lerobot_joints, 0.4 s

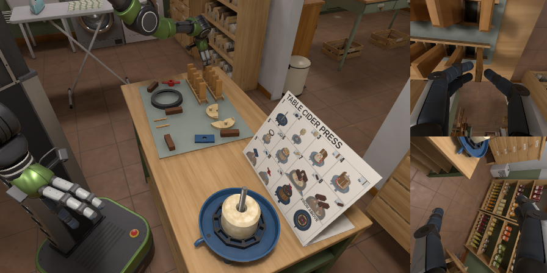R joints -7 -17 133 0 -106 0, 458 -169 288, 76 10 -64, 63 9 77, 126, tips 0 -75 146, 12 74 147, -12 74 147. L joints 78 34 44 -37 -53 -99, 177 856 115, 13 15 -98, -74 67 0, 19, tips 0 18 145, 12 -18 147, -12 -18 147. Torso joints 815. Base. Camera 818 -306 773, -36 65 -67, 87 49 1
{"right_j1.pos": -7.4, "right_j2.pos": -16.5, "right_j3.pos": 132.8, "right_j4.pos": 0.1, "right_j5.pos": -105.9, "right_j6.pos": -0.2, "right_grip.pos": 100, "right_thumb_x.pos": 0.0, "right_thumb_y.pos": -74.9, "right_thumb_z.pos": 145.6, "right_index_x.pos": 11.5, "right_index_y.pos": 73.7, "right_index_z.pos": 146.7, "right_middle_x.pos": -11.5, "right_middle_y.pos": 73.7, "right_middle_z.pos": 146.7, "left_j1.pos": 77.9, "left_j2.pos": 33.5, "left_j3.pos": 43.9, "left_j4.pos": -37.4, "left_j5.pos": -52.5, "left_j6.pos": -98.8, "left_grip.pos": 15, "left_thumb_x.pos": 0.0, "left_thumb_y.pos": 18.3, "left_thumb_z.pos": 145.1, "left_index_x.pos": 11.5, "left_index_y.pos": -17.6, "left_index_z.pos": 146.5, "left_middle_x.pos": -11.5, "left_middle_y.pos": -17.5, "left_middle_z.pos": 146.6, "t1.pos": 815.4, "forward.pos": 0.0, "left.pos": 0.0, "turn_left.pos": 0.0}

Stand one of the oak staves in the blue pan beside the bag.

{"right_j1.pos": -7.4, "right_j2.pos": -16.5, "right_j3.pos": 132.8, "right_j4.pos": 0.1, "right_j5.pos": -105.9, "right_j6.pos": -0.2, "right_grip.pos": 100, "right_thumb_x.pos": 0.0, "right_thumb_y.pos": -74.8, "right_thumb_z.pos": 145.6, "right_index_x.pos": 11.5, "right_index_y.pos": 73.6, "right_index_z.pos": 146.8, "right_middle_x.pos": -11.5, "right_middle_y.pos": 73.6, "right_middle_z.pos": 146.8, "left_j1.pos": 77.8, "left_j2.pos": 33.6, "left_j3.pos": 43.6, "left_j4.pos": -37.5, "left_j5.pos": -52.4, "left_j6.pos": -98.6, "left_grip.pos": 8, "left_thumb_x.pos": 0.0, "left_thumb_y.pos": 14.3, "left_thumb_z.pos": 145.1, "left_index_x.pos": 11.5, "left_index_y.pos": -12.6, "left_index_z.pos": 146.5, "left_middle_x.pos": -11.5, "left_middle_y.pos": -12.5, "left_middle_z.pos": 146.6, "t1.pos": 815.4, "forward.pos": -0.2, "left.pos": 0.1, "turn_left.pos": 0.0}
